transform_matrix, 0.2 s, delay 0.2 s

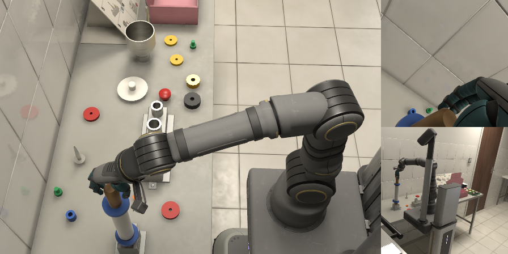R 483 77 347, -2 0 -100, 97 -23 -2, 40, tips 12 13 104, 18 66 105, 3 65 105. Base. Camera 301 469 1214, 3 -54 -84, -100 -4 0
matrix: 0.230 0.973 -0.019 0.483 0.973 -0.230 0.002 0.077 -0.003 -0.019 -1.000 0.347; gripper: 0.040; thumb: 0.012 0.013 0.104; index: 0.018 0.066 0.105; middle: 0.003 0.065 0.105
base: 0.000 0.000 0.000

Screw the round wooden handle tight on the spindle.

matrix: -0.635 0.772 -0.005 0.486 0.772 0.635 0.002 0.076 0.005 -0.003 -1.000 0.349
